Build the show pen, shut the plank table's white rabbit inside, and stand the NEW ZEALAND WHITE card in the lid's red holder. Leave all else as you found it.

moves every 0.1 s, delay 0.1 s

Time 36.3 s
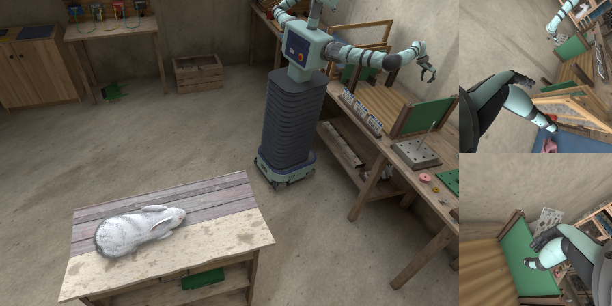C544 R796728637511599499573492432022t513522605i518557606m504556605e716684606 L684691808528594481422534553080t513510603i518411604m503411605e600703843

R489499530498482495500
R489499529498482496500
R489499529498482496500
R489499529498482496500
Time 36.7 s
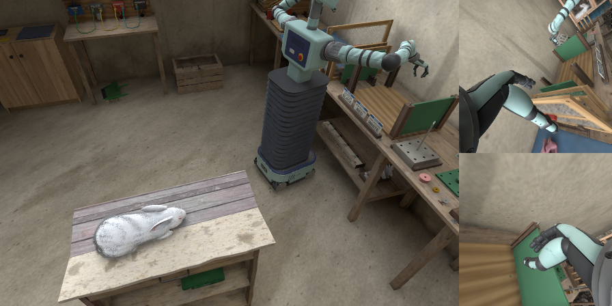C544 R793728650518598499588483455022t513522605i518557606m504556605e714683605 L684691808528594481422534553080t513510603i518411604m503411605e600703843

R489499529498482496500
R490498529498482495500
R490498529498482495500
R489499530498483496500
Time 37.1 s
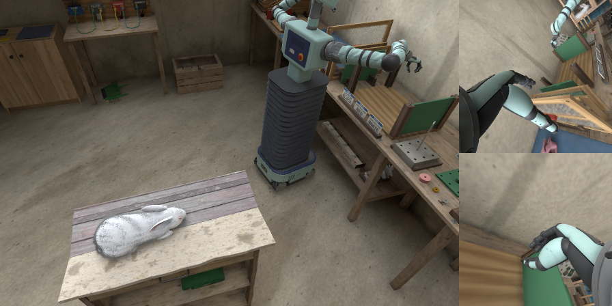C544 R789728664525597501595475481022t513522605i518557606m504556605e714684605 L684691808528594481422534553080t513510603i518411604m503411605e600703843

R489500530498483496500
R489499529498482496500
R489499529498481497500
R489499529498482498500
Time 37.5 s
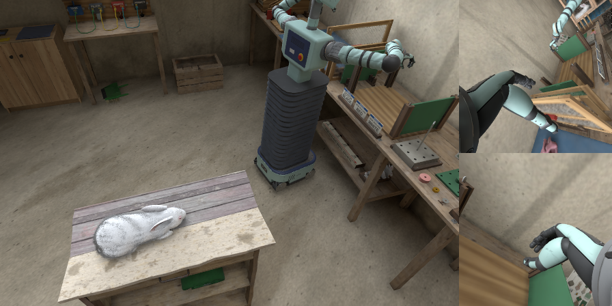C544 R785728677530595505595470508022t513522605i518557606m504556605e716686606 L684691808528594481422534553080t513510603i518411604m503411605e600703843

R490499529497482498500
R490500530497482499500e509503508
R490500530497482500500e510505509
R490500530497481501500e511505512
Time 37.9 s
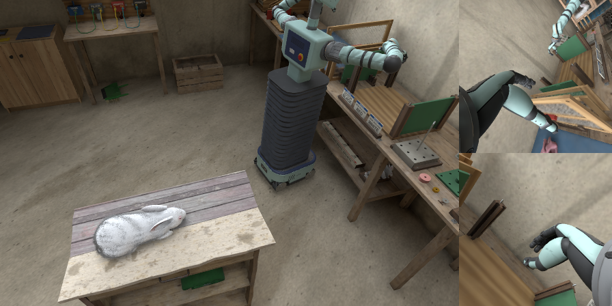C544 R781729691530595508588469535022t513522605i518557606m504556605e719688609 L684691808528594481422534553080t513510603i518411604m503411605e600703843

R490500530496482502500e513506514
R491500529496482503500
R490500529496482503500
R490500530496482502500
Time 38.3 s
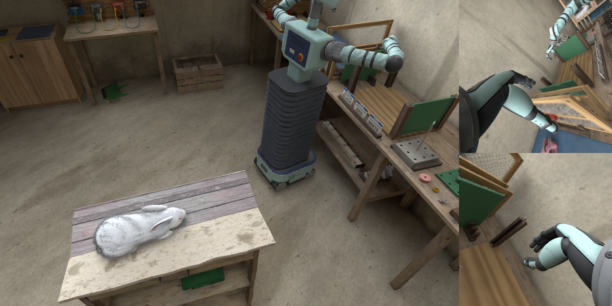C544 R777730704524597510576475560022t513522605i518557606m504556605e725691614 L684691808528594481422534553080t513510603i518411604m503411605e600703843

R490500530496482502500
R490500530496483503500
R490500529496483503500
R490500529496482502500
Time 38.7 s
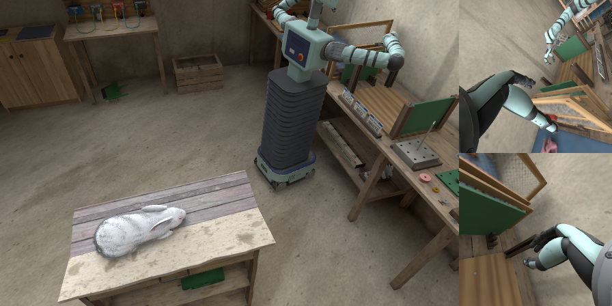C544 R773730718517598509558482580022t513522605i518557606m504556605e731694623 L684691808528594481422534553080t513510603i518411604m503411605e600703843

R490500530496482502500
R490500530496482503500
R491500529496482503500
R490500529496482502500
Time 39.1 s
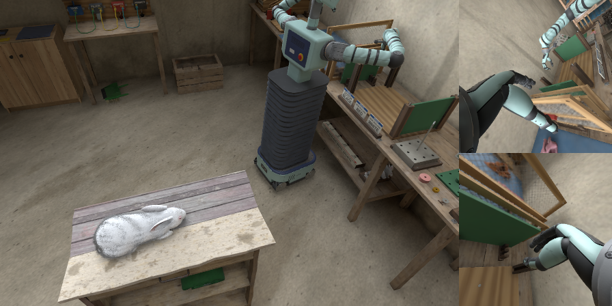C544 R769731732511599506534490594022t513522605i518557606m504556605e737696635 L684691808528594481422534553080t513510603i518411604m503411605e600703843

R490500530496483502500
R490500530496483502500
R490500530496482502500
R490500530496482502500
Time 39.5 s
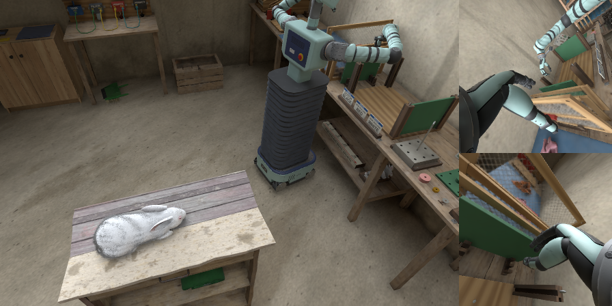C544 R765732745506600502508498600022t513522605i518557606m504556605e741697650 L684691808528594481422534553080t513510603i518411604m503411605e600703843

R490500529496483503500
R491501528496483502500
R492506522497486501500
R494511515498491501500
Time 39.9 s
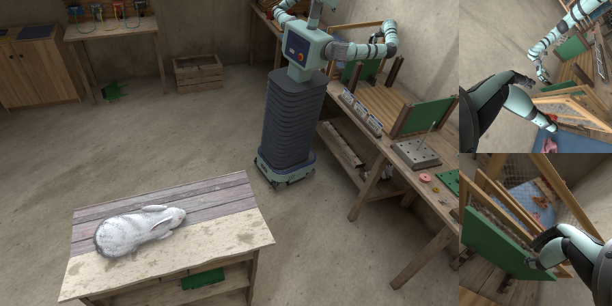C544 R761733759502600497481504598022t513522605i518557606m504556605e742699668 L684691808528594481422534553080t513510603i518411604m503411605e600703843

R497508506499496501500
R499502500
hold
hold
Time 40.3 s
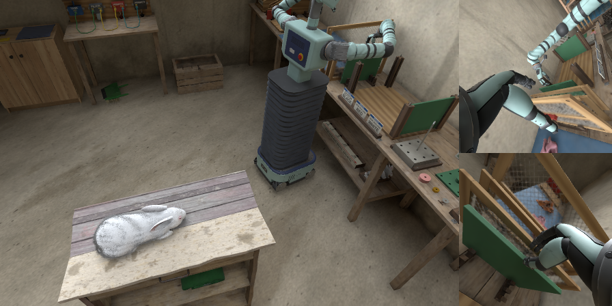C544 R760736762501600495475505597022t513522605i518557606m504556605e741700675 L684691808528594481422534553080t513510603i518411604m503411605e600703843

hold
hold
R500499498
R501499497
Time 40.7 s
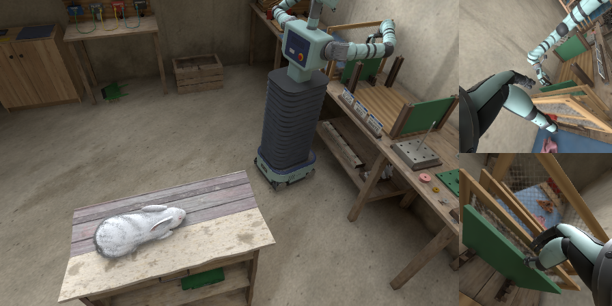C544 R760736762501600495475505597022t513522605i518557606m504556605e741701675 L684691808528594481422534553080t513510603i518411604m503411605e600703843

hold
hold
hold
hold
R499508502498500499500
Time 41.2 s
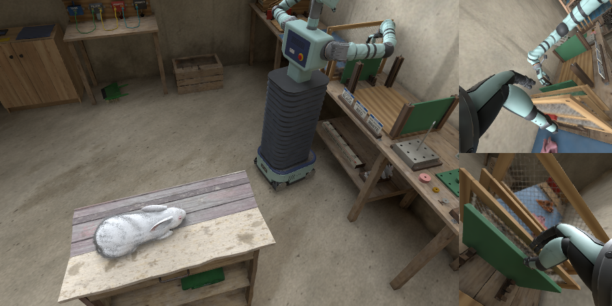C544 R760737761501600495475505597022t513522605i518557606m504556605e742701674 L684691808528594481422534553080t513510603i518411604m503411605e600703843

R499518505497500499500
R499522503
R500521500
R500521496502500500500
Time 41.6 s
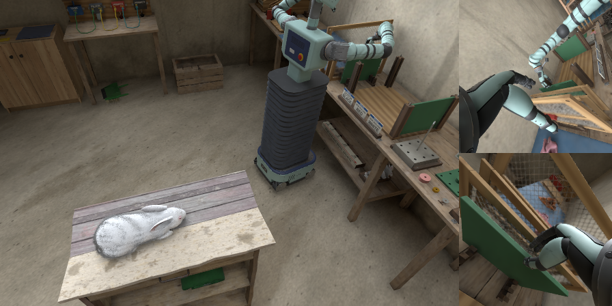C544 R760743763502600492475508597022t513522605i518557606m504556605e741704677 L684691808528594481422534553080t513510603i518411604m503411605e600703843

R500521493503500500500
R501523493
R501525494502500501500
R500526496
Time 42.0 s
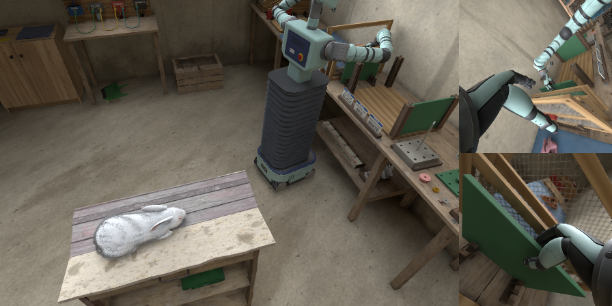C544 R761754762502600495475506597022t513522605i518557606m504556605e740710675 L684691808528594481422534553080t513510603i518411604m503411605e600703843

R500524497
R500518499
R499512499
R499505498500500499500
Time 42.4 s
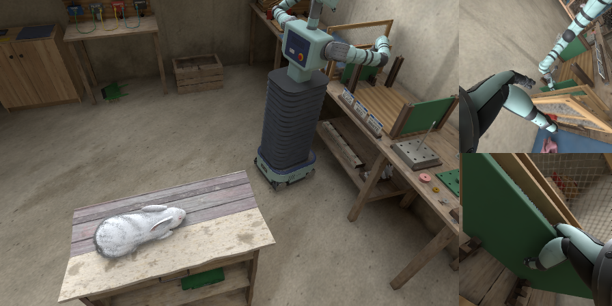C544 R761764761501600496475504597022t513522605i518557606m504556605e739717675 L684691808528594481422534553080t513510603i518411604m503411605e600703843

hold
hold
hold
Ri500494500m500496501
hold
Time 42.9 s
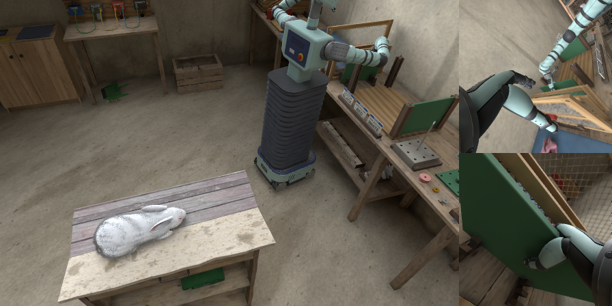C544 R761765761501600496475504597022t513522605i518557606m504556605e739717675 L684691808528594481422534553080t513510603i518411604m503411605e600703843

Ri500494500m500495500
Ri500494500m500494500
Ri500494500m500494500
Ri500499500m500494500
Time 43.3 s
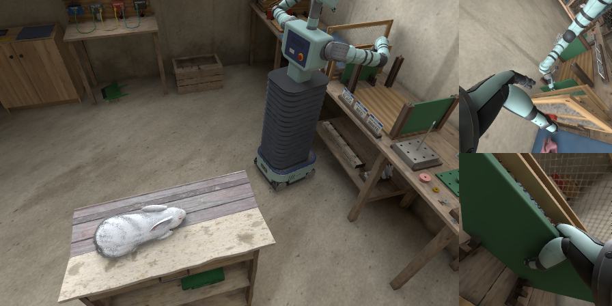C544 R761765761501600496475504597017t513522605i518550606m504551606e739717675 L684691808528594481422534553080t513510603i518411604m503411605e600703843

Rt501512497i499491497m500497498
Rt502524491i499484492m500493495
Rt504531486i499478488m500490493
Rt503525489m500489494
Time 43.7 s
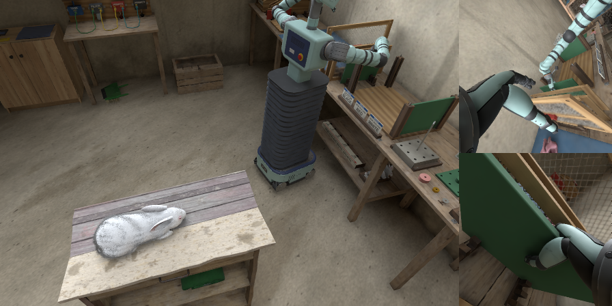C544 R761765761501600496475504597008t513528603i518548606m504549605e739718675 L684691808528594481422534553080t513510603i518411604m503411605e600703843

R500492497t503525489i498478489m500489495
R500475498
R500455498t503525488i499477489m501488494e507473498
R499443497e507466499
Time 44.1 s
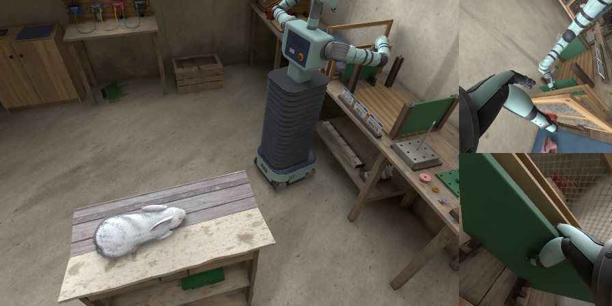C544 R761762761501600496475504597007t513529603i517548605m502548605e739716674 L685691809528594480422534553080t513510603i518411604m503411605e600703843

R498439497e505467502
R498439499e503466506
R498442500
R499442500
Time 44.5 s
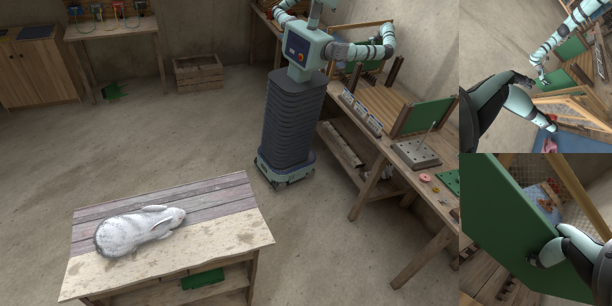C544 R761738761502600496475504597007t513528604i518546605m502547605e742701673 L684691808528594481422534553080t513510603i518411604m503411605e600703843

R500442499
R499442498
R499444495501500500500
R501445489502500501500
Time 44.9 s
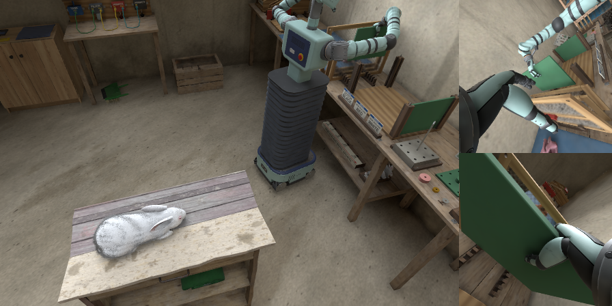C544 R761713761502600496475504597007t513528604i518546605m502546605e741688676 L684691808528594481422534553080t513510603i518411604m503411605e600703843

R507454477505500502500
R513469462509500502500
R518483451511500503500
R520494446512500504500t502527487m502491495
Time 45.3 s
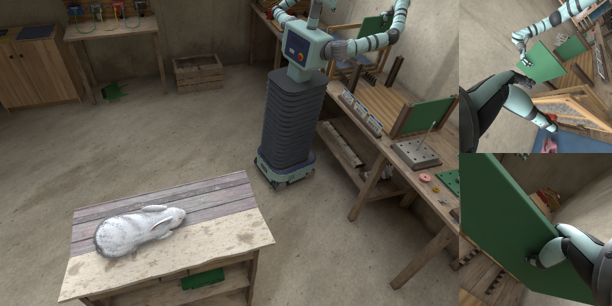C544 R764695752500600504475496597007t513528604i518546605m502546604e741680669 L684691809528594480422534553080t513510603i518411604m503411605e600703843

R520500445513500504500e500518452
R519502446513500504500e497516455
R516505454511499503500
R511511467507500502500
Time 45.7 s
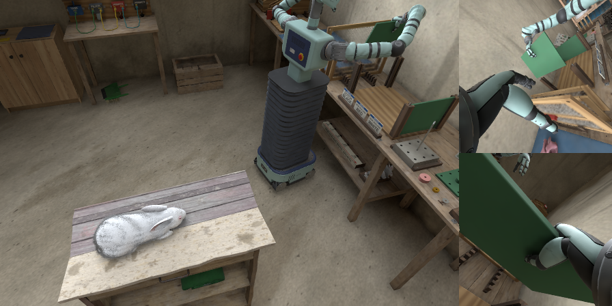C544 R773694729495597523476476594007t513527604i518546605m503546605e741687648 L685691808528594481422534553080t513510603i518411604m503411605e600703843

R506514481504500501500
R502516493
R499512499
R498504500500500501500
